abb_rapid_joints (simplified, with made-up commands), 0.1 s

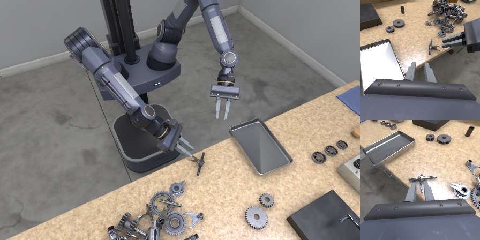R joints -9 50 0 79 40 18 103, 682 -18 964, 55 54 -64, 70 -72 0, 19. L joints -13 32 -21 93 57 28 90, 631 155 1021, 61 -45 -65, -59 -81 0, 22. Torso joints 513. Camera 1084 -262 1753, -55 28 -79, 46 89 0
T_ROB_R: MoveAbsJ [-8.8,50.1,-0.3,78.8,40.4,18.1,102.9], v10, fine, tool0;
T_ROB_R: g_MoveTo 19.0;
T_ROB_L: MoveAbsJ [-12.9,32.2,-20.7,93.2,57.1,27.6,90.0], v10, fine, tool0;
T_ROB_L: g_MoveTo 22.1;
Set_torso [512.7];

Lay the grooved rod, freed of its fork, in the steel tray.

T_ROB_R: MoveAbsJ [-9.0,52.7,-0.5,76.9,40.3,17.7,102.9], v150, fine, tool0;
